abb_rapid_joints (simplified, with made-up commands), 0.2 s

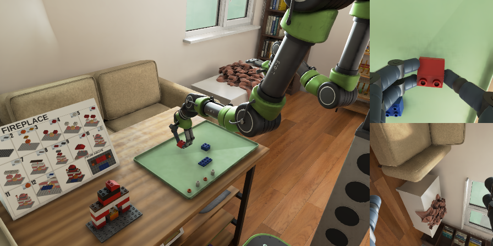R joints 25 -6 115 0 -89 -13, 538 -410 269, 83 -23 -50, 51 -4 86, 126, tips 0 -75 146, 12 74 147, -12 74 147. L joints -17 10 70 -17 -43 -153, 562 94 54, -1 0 -100, 100 2 -1, 25, tips 0 21 143, 12 -22 146, -12 -22 146. Torso joints 747. Base. Camera -146 858 751, 58 -64 -50, -72 -69 4
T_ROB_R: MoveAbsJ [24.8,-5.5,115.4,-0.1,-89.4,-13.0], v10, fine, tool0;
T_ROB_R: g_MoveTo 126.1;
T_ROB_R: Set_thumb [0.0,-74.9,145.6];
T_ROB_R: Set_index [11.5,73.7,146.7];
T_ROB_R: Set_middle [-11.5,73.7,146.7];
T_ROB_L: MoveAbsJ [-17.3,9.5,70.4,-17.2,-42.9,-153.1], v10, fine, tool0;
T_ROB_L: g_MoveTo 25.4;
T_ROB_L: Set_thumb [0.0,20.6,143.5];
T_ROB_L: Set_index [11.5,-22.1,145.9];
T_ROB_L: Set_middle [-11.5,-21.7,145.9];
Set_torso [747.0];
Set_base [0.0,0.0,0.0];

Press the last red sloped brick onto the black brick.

T_ROB_R: Set_thumb [0.0,-74.8,145.6];
T_ROB_R: Set_index [11.5,73.6,146.8];
T_ROB_R: Set_middle [-11.5,73.6,146.8];
T_ROB_L: MoveAbsJ [-17.4,9.6,71.5,-19.5,-45.6,-149.4], v50, fine, tool0;
T_ROB_L: g_MoveTo 10.6;
T_ROB_L: Set_thumb [0.0,-1.6,133.9];
T_ROB_L: Set_index [11.5,-2.3,138.8];
T_ROB_L: Set_middle [-11.5,-1.8,138.9];
Set_base [0.1,-0.1,0.0];
